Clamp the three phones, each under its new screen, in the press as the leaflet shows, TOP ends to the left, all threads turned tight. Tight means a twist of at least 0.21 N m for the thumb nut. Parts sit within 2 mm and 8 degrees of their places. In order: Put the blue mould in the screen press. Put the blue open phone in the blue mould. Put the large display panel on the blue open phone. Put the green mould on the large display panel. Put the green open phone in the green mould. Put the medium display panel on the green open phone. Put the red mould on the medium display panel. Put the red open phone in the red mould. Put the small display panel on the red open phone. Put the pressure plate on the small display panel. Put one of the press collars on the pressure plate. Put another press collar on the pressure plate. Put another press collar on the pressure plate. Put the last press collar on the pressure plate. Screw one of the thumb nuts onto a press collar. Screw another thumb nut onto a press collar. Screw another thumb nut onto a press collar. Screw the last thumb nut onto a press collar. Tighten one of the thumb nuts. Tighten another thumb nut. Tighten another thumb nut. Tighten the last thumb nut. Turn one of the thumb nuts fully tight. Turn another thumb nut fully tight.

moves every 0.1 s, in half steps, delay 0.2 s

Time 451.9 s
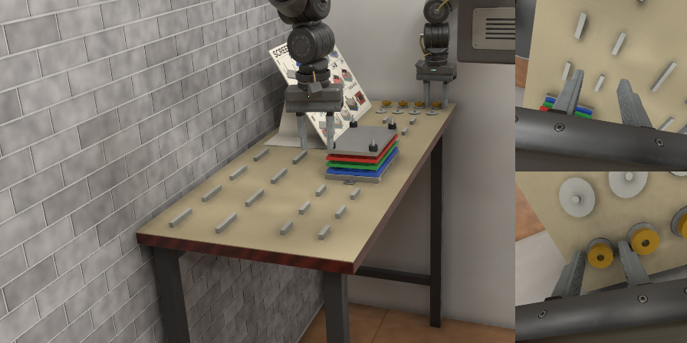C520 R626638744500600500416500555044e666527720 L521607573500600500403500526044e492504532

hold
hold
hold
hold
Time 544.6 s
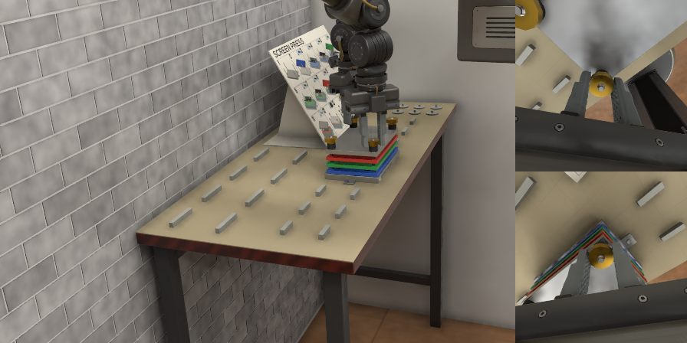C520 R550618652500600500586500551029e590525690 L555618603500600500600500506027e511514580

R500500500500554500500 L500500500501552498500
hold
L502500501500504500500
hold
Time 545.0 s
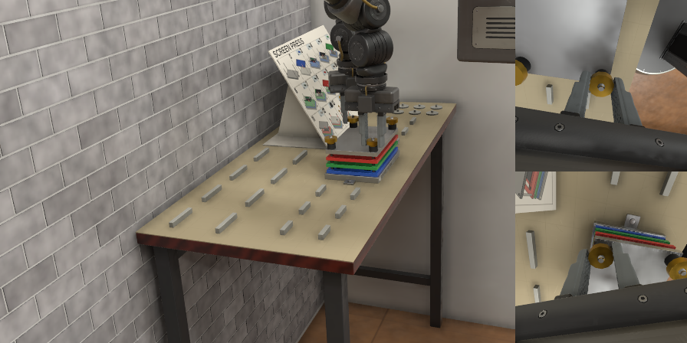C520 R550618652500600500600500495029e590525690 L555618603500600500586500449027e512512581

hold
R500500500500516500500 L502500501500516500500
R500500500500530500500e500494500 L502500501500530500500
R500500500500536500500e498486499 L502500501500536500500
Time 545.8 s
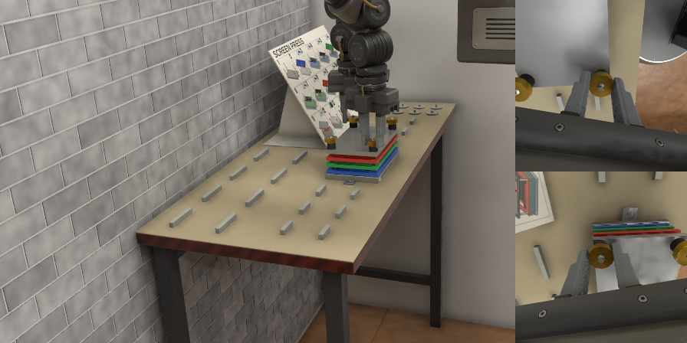C520 R550618652500600500596500472029e590524690 L555618603500600500572500430027e512511581

L500500500
L500500500500500500500
hold
hold
L500500500500512500500
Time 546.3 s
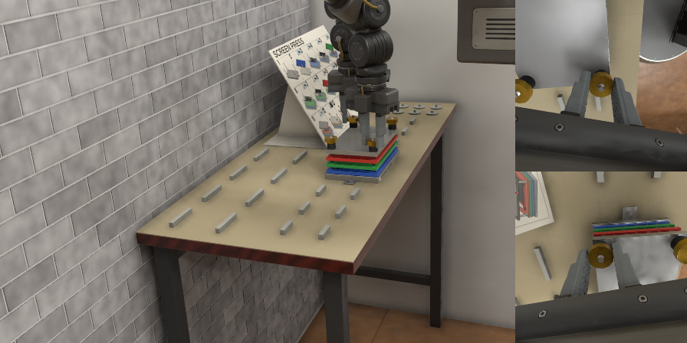C520 R550618652500600500596500472029e590524690 L555618603500600500573500431027e512512581

L500500500500526500500
L500500500500534500500
L500500500500536500500
R500500500500500500500 L500500500500490500500
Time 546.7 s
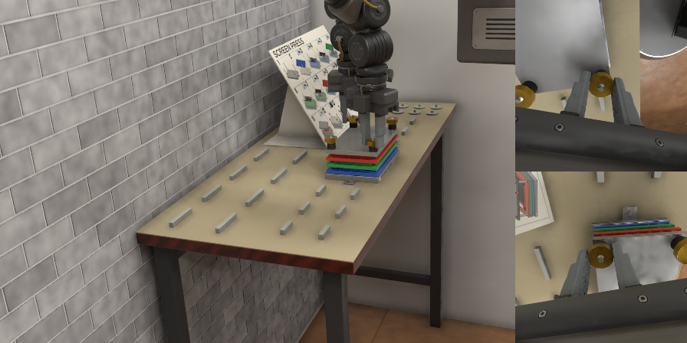C520 R550618652500600500596500472029e590524690 L555618603500600500565500424028e512511581

hold
hold
hold
hold
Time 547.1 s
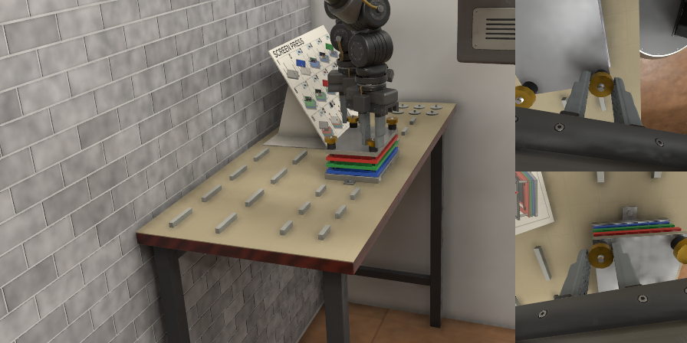C520 R550618652500600500596500472029e590524690 L555618603500600500566500425028e512512581

R500500500500506500500 L500500500500508500500
R500500500500514500500 L500500500500514500500
R500500500500518500500 L500500500500518500500
R500500500500518500500 L500500500500518500500
L500500500500512500500
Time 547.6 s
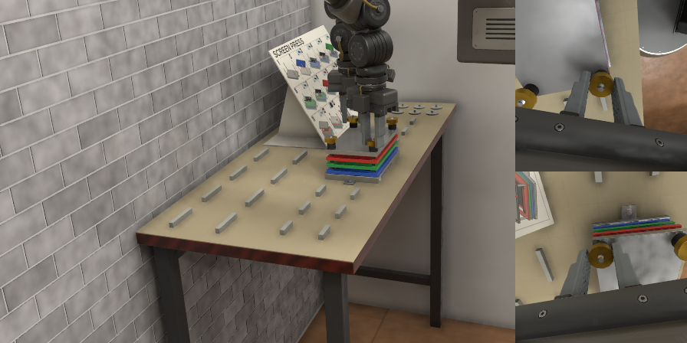C520 R550618652500600500594500467029e590524690 L555618603500600500562500422028e512512581

hold
hold
R500500500500510500500
R500500500500516500500
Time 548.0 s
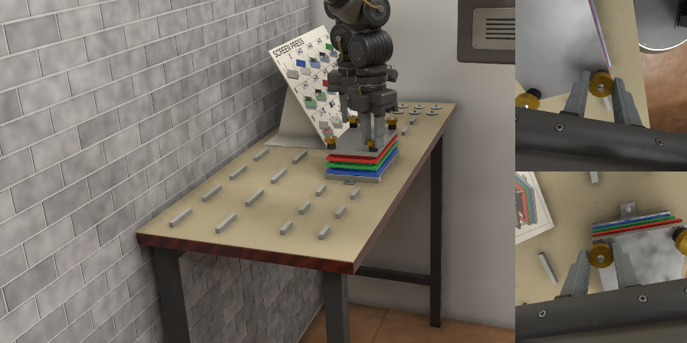C520 R550618652500600500592500462029e590525690 L555618603500600500558500418028e512511581

R500500500500518500500e500496500
R500500500500518500500
hold
hold
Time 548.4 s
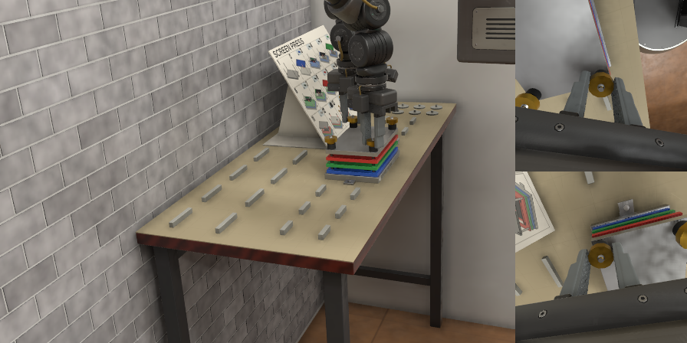C520 R550618652500600500588500453029e590525690 L555618603500600500557500418028e512511581

hold
R500500500500510500500
R500500500500520500500
R500500500500526500500
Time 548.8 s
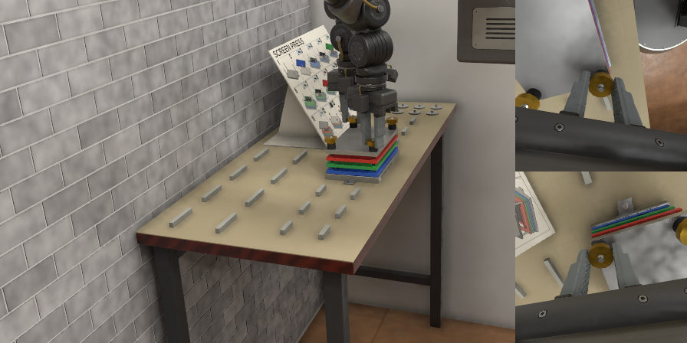C520 R550618652500600500586500450029e590525690 L555618603500600500557500418028e512511581

R500500500500526500500e500498500
R500500500500524500500
R500500500500524500500e498490499
R500500500500524500504e496486498
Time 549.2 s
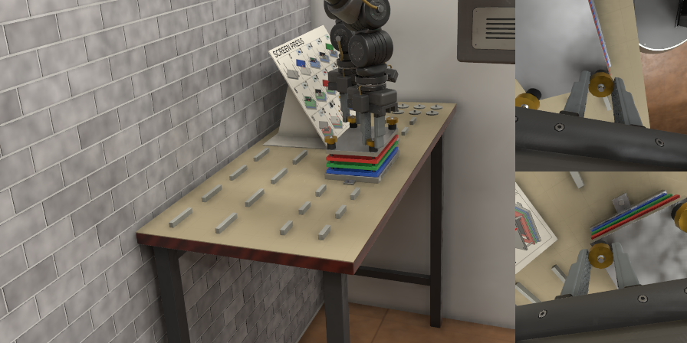C520 R550618652500600500576500435028e590525690 L555618603500600500557500418028e512511581

R500500500500524500500
R500500500500526500500
R500500500500492500500 L500500500500500500500
hold
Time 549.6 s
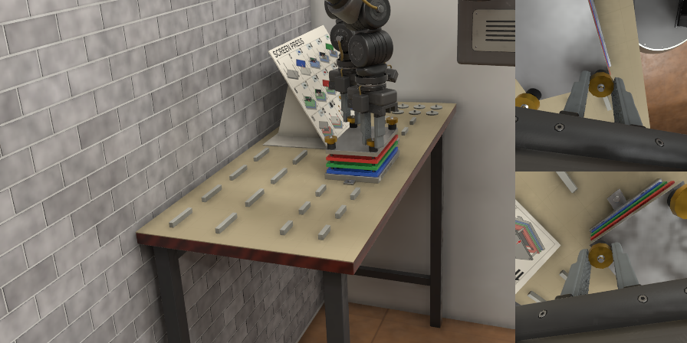C520 R550618652500600500565500424028e590523690 L555618603500600500557500418028e512512581

hold
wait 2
R500500500500506500500
R500500500500514500500
R500500500500518500500
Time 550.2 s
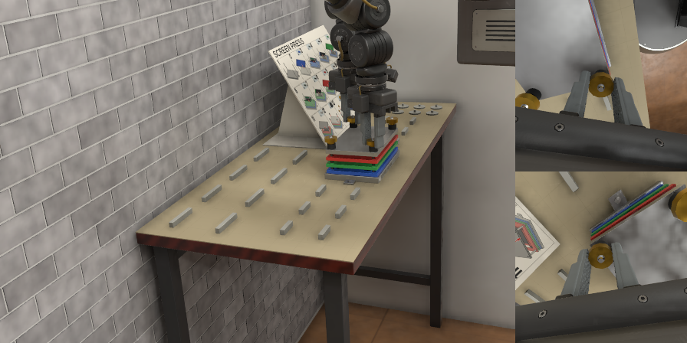C520 R550618652500600500569500428027e590523690 L555618603500600500557500418028e512512581

R500500500500518500500
R500500500500512500500
hold
hold
